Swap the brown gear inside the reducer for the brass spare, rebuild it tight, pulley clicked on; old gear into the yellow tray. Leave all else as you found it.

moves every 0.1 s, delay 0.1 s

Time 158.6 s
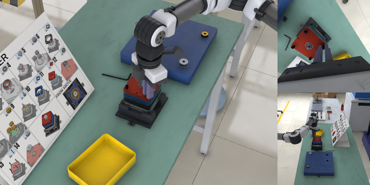C547 R507731458500600500562500422008e574682519

R500501500500443500500e499505500
R500501500500443501500
R500501500500443501500
R500501500500443501500e499506500
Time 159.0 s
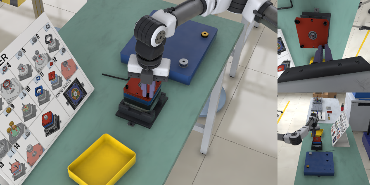C547 R507731458500600500600500492008e573685519

R500501500500443500500
R500501500500443501500e499505500
R500501500500443501500
R500501500500443501500e500502500
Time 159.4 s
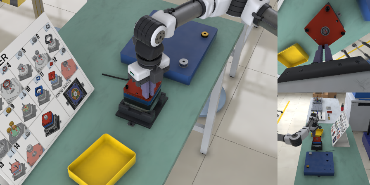C547 R506731458500600500574500567008e572688519

R500501500500443500500
R500501500500443500500
R500501501500443501500e499506500
R500501501500445501510
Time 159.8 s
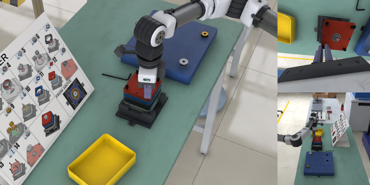C547 R506731458500600500502500600008e572690518

R500501501500458501508e501500501
R500501501500473500500
R500501500500487500500
R500500499500495500500
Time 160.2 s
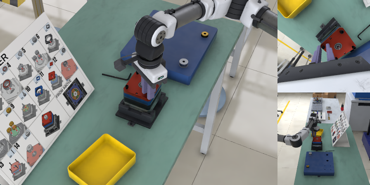C547 R507731458500600500442500581016e572691518

hold
hold
hold
hold
R500500500500523500500
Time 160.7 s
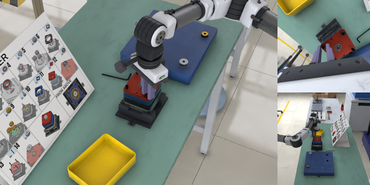C547 R507731458500600500440500580016e572691518

R500500500500546500500e500498500
R500500500500556500500
R500499500500557500500e501492500
R500500500500557499500
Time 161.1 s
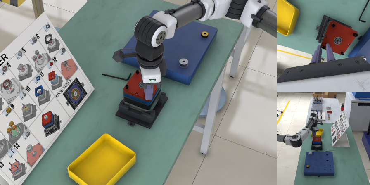C547 R507731458500600500497500600016e572690518

R500499501500557499500
R500500500500557500500e502494501
R500500500500557500500
R500500500500557500500
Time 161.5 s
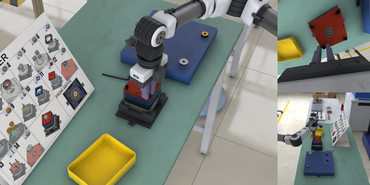C547 R507731458500600500571500570016e572688518

R500500500500558499500e501493500
R500500500500558499500
R500499500500557500500
R500500500500557500500e502494501
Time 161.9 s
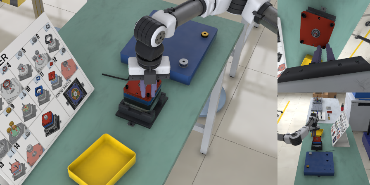C547 R507731458500600500600500496016e573685518

R500500500500557500500
R500500500500557500500e502491500
R500500500499557500500
R500500500499557500500e502491500
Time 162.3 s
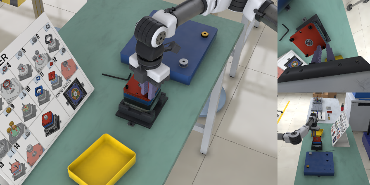C547 R507731458500600501565501424016e573683518

R500500500499557499500
R500500500500557499500e501491499
R500500500500557500500
R500499500500557500500e503487499
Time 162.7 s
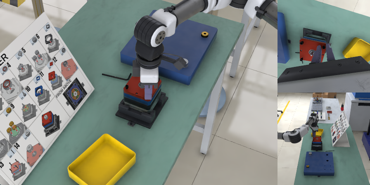C547 R506731458500600500489500401016e574680518

R500500500500557500500
R499500500500557500500
R500500499499557500500e501491498
R500500500499557500500
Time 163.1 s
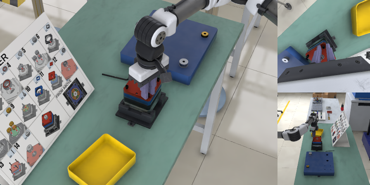C547 R506731458500600500420500440016e575676518

R500500500500557500500e503487498
R500500500499557499500e503485497
R500500500499555500483
R500499500500543500500
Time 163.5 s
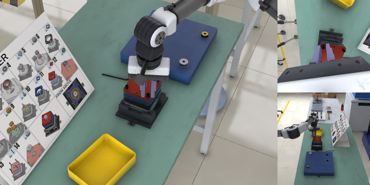C547 R506731458500600500403500526016e576669517

R500500500500524500500
R500500500500490500500
R500500500500461500500e498508502
R500500500500446500500
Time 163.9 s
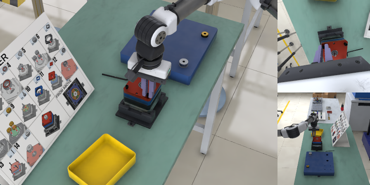C547 R507731458500600500402500521008e576670517

R500500500500443500500e498511502
R500500500500443500500
R500500500500444501500e498511502
R500500500500444501500
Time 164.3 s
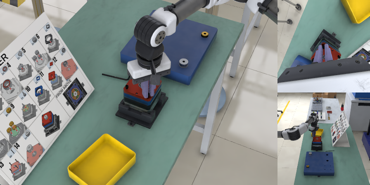C547 R507731458500600500412500452008e575674517

R500501500500443501500e498509501
R500501500500443500500
R500501500500444500500e498510501
R500501500500444500500
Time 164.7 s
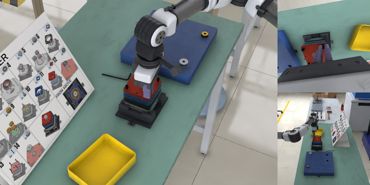C547 R507731458500600500484500401008e574679518

R500501500500443501500e499507501
R500501500500443501500
R500501500500443501500
R500501501501444500500e499506500
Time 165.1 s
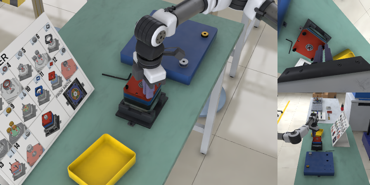C547 R507731458500600500561500420008e573683519

R500501501501444500500
R500501501500443501500e499505500
R500501500500443500500
R500501500500444500500
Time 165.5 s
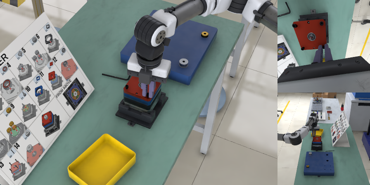C547 R507731458500600499598500479008e573685519

R500500500500444501500e499505500
R500500500500443501500
R500499501500445501500e500502500
R500499500500458500500
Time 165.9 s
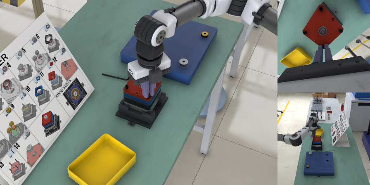C547 R507731458500600500583500556008e573687519

R500498500500473500500
R500499500500487500500
hold
hold
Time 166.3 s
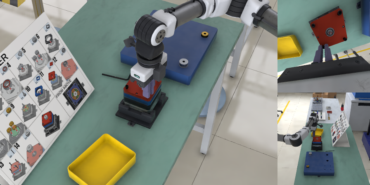C547 R507730458500600500559500581008e572688518

hold
R500501500500500500510
R500502500500500500509
hold
R500500500
R500496500
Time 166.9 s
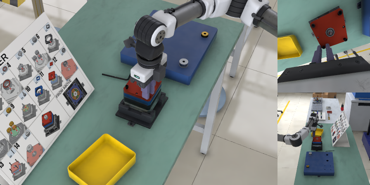C547 R507731458500600500559500581018e572689518

R500491500500500500540
R500485501500500500540
R499481502500499500540e502481499
R498484504500498500540e504477500
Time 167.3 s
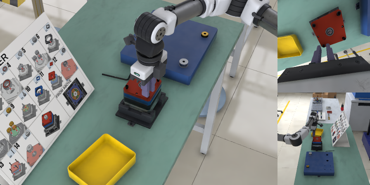C547 R507727458500600500559500581017e572687518

R498490507500497501540e505481501
R497497510500496500540
R496499514500495500540
R495500515500494500540
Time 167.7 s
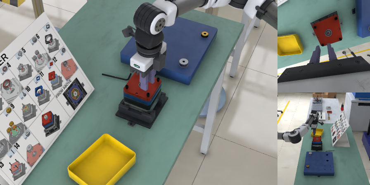C547 R506723460500600500556500583031e574680519

R495500515500494500540
R495500513500494500540
R496501512500495500538
R497503509500496500500
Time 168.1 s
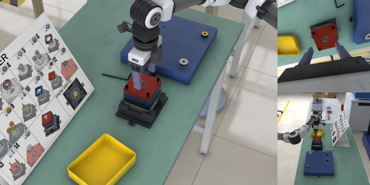C547 R504723466500600500548500588080e575681520

R498507506
R499514504501499500500
R500521502e502507503
R500522501
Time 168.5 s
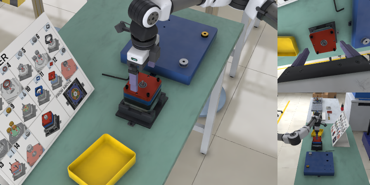C547 R503726469500600500545500589103e576683521

R499519500
R500514500
R500509499
hold
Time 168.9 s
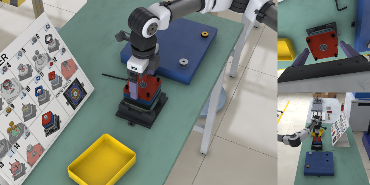C547 R503734470501600500545499589103e576687521

hold
R500500500500500501460
R500500500500500500460
R500500500500500500460
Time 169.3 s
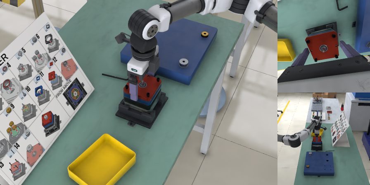C547 R503735469500600500545500589103e576687522

hold
hold
R500500500500500500460
R500500500500500500490
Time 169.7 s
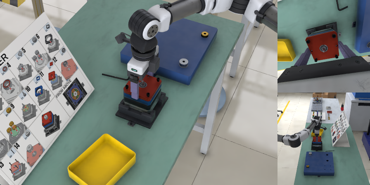C547 R503735469500600500545500589090e576687522

R500500500499500500490
R500500500499500500490
hold
hold
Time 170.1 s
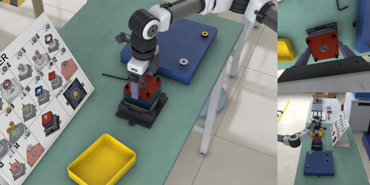C547 R503735469500600500545500589090e576688522

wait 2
R500498500
R500495500
R500494500
R500494500
R500495500
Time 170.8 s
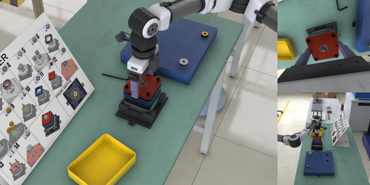C547 R503733469500600500545500589090e576687522

R500495500
hold
R500498500
hold
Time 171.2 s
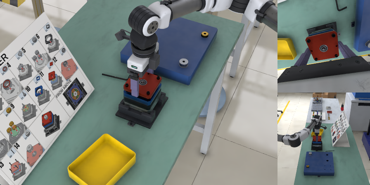C547 R503732469500600500545500589090e576687522

hold
R500496500
R500493500
R500488500
R501483500e500488498
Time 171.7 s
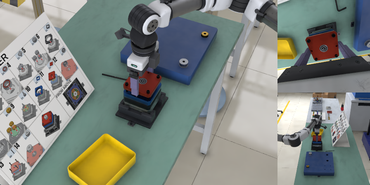C547 R502730469500600500545500589090e576686521

R501476500e501485498
R500471500e499484496
R500468500e500479495
R500468500e503470494
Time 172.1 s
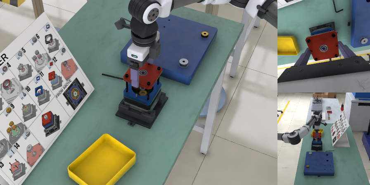C547 R502719469500600500545500589090e576679520

R501474500e504474495
R501482502e502485497
R503491508e505495503
R506496516e510499508
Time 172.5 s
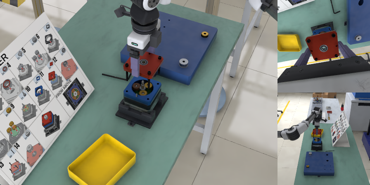C547 R503711471500600500545500589090e578671519

R511499528e518502515
R515499540e526503520
R519499551e532504523
R523499557e537505524
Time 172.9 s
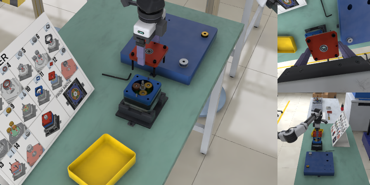C547 R508711483500600500545500589090e584672524

R524499560e538505522
R524501560e540496518
R523507559e540492514
R522514557501500500500e537500513
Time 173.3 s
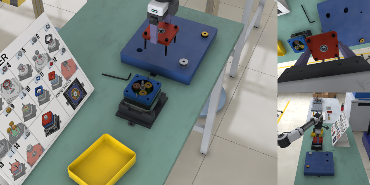C547 R517712508500600499545500589090e600673533

R520520551e530511512
R516524543e523514510
R513525534e518514508
R510526525e513514506
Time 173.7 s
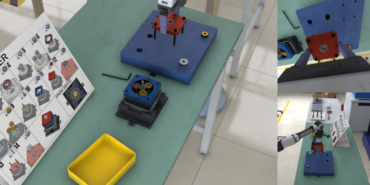C547 R525721528500600500545500589090e613676538

R506525515e509513504
R503526508e505512503
R501525503
R501525501
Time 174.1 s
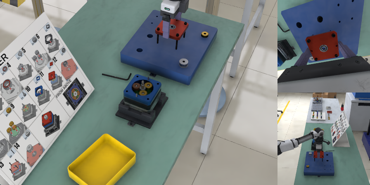C547 R527733534500600500545500589090e617683540

R501524500
R500523500
R500519500
R500515500
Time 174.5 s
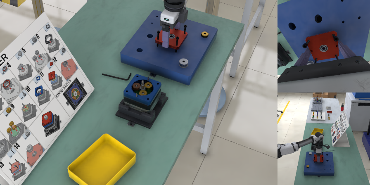C547 R527742534500600500545500589090e618688541

R500510500e500501500
R500505500
R500501500
hold
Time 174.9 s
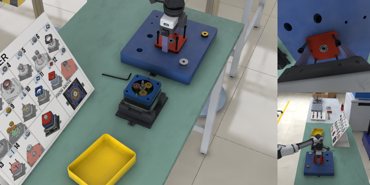C547 R527746534500600500545500589090e618689541

hold
R500502500
R500504500
hold
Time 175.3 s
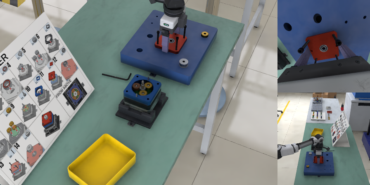C547 R527746534500600500545500589090e618689541

hold
R500503500500500500514
R500501500
hold
R500500500
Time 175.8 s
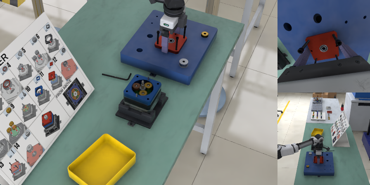C547 R527746534500600500545500589102e618689541

hold
hold
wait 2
R500496500
R500491500
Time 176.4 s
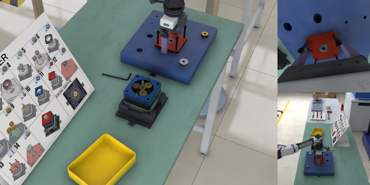C547 R527746533500600500545500589104e618689541

R500482500
R500474500
R500466500e500483498
R500462499500500500460e499479497
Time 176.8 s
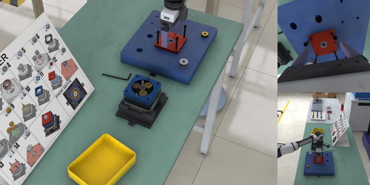C547 R527736534500600500545500589104e618685541

R500463498500500500460e499482497
R499470496500500500460e498486497
R496480489e495490497
R492489480499500500460e489491496
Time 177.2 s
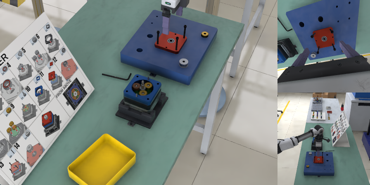C547 R527724533500600500545500589094e617679540

R488496468499500500460
R485499459500500500460
R481500450500500500464e474497492
R479500445e470494489
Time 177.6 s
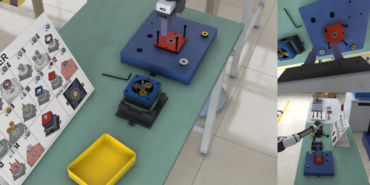C547 R521722516500600500545500589032e608677537

R479500443e466494486
R479500443e464496484
R479500444e464496482
R480500445e464496480
